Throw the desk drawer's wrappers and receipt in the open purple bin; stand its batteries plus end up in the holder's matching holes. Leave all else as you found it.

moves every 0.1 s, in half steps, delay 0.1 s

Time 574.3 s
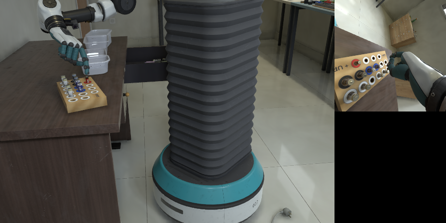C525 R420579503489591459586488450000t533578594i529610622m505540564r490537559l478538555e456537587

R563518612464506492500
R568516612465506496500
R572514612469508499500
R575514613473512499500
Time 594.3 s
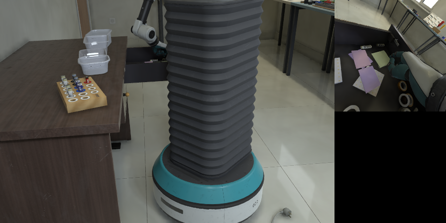C525 R487629691502599515568488573000t533578594i529610621m505540564r490537559l478538555e490514688

R531512422491520489500
R524508445493516494500
R519504463494512496500
R510500482497508499500
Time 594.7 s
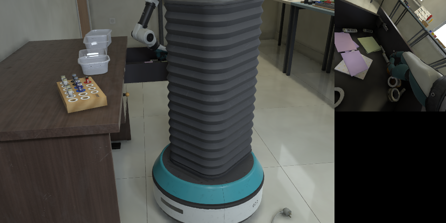C525 R493631679509599508575488565000t533578594i529610621m505540564r490537559l478538555e493519686

R503500492
hold
hold
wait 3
R503500507499500498500
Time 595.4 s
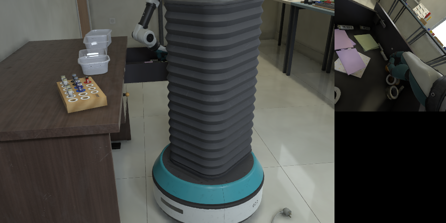C525 R493631679509599508576488564000t533578594i529610621m505540564r490537559l478538555e494519686

R505506520
R509514529
R509520529
R508522523
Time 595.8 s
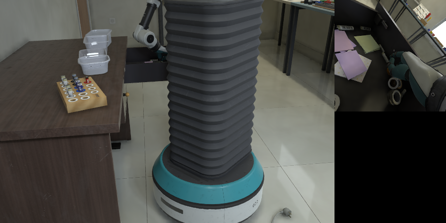C525 R494635684510599507576488564000t533578594i529610621m505540564r490537559l478538555e495520686

R507522515
R504520505
R502514499
R492506497
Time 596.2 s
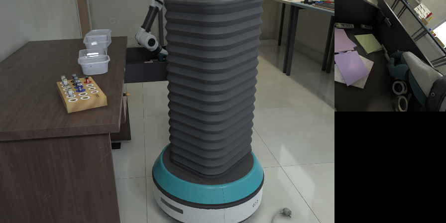C525 R495638686510599508576488564000t533578594i529611621m505540564r490537559l478538555e497524684

R483500497
R474498496
R470498496i500497501
R470500496
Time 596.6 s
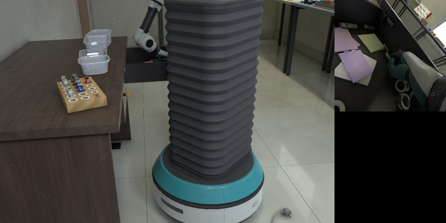C525 R491639685510599508576487564000t533578594i529612620m505540564r490537559l478538555e495524683

R474500496i500496502
R485496496
R492488497i501495502
R499480498
